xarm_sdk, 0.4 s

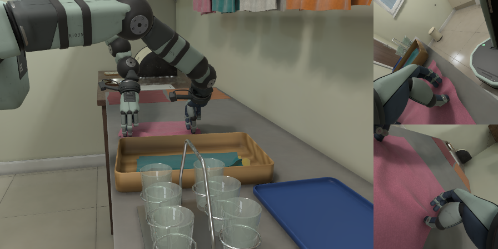R 569 93 13, 1 0 -100, 13 99 0, 25, tips 13 20 105, 20 61 106, 5 55 105, -8 34 55. L 376 118 13, 0 0 -100, 13 99 0, 28, tips 12 -14 105, 20 -55 105, 5 -53 105, -8 -34 55. Base. Camera 245 -889 342, 29 91 -29, 95 -30 0
right.set_servo_cartesian([569.2, 92.5, 12.7, 179.9, 0.4, 172.7])
right.set_gripper_position(264)
right.move_thumb(12.6, 20.2, 104.6)
right.move_index(20.3, 60.6, 105.8)
right.move_middle(5.4, 55.1, 105.0)
right.move_ring(-8.2, 33.8, 55.1)
left.set_servo_cartesian([375.8, 118.4, 12.7, -179.7, 0.0, 172.6])
left.set_gripper_position(292)
left.move_thumb(12.2, -13.8, 104.9)
left.move_index(20.4, -54.7, 105.4)
left.move_middle(5.2, -53.4, 105.0)
left.move_ring(-8.3, -33.9, 55.3)
base.move(0.0, 0.0, 0.0)

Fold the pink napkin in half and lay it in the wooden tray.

right.set_servo_cartesian([568.7, 90.2, 8.8, 180.3, 0.2, 172.7])
right.set_gripper_position(152)
right.move_thumb(12.6, 27.6, 104.6)
right.move_index(20.2, 59.8, 105.7)
right.move_middle(5.4, 47.6, 105.0)
right.move_ring(-8.2, 33.9, 55.6)
left.set_servo_cartesian([376.0, 117.8, 10.0, -179.5, -0.1, 172.6])
left.set_gripper_position(201)
left.move_thumb(12.2, -15.1, 104.8)
left.move_index(19.5, -46.3, 104.8)
left.move_middle(5.2, -46.0, 105.0)
left.move_ring(-8.3, -33.9, 55.0)
base.move(0.0, 0.1, 0.0)
